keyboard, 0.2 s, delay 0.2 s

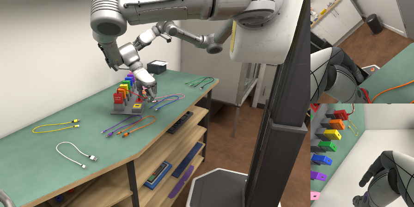R -124 295 1242, -61 64 46, -60 0 -80, 11, tips 15 31 135, 16 70 136, 7 47 80, -11 44 71. L -59 431 822, 1 100 2, -76 -1 65, 8, tips 17 -34 122, 18 -68 124, 7 -47 80, -11 -43 71. Base. Camera 1373, -2 48 88, 100 4 0

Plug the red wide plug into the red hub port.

R> x1 L> x2 thumb 0 -1 0
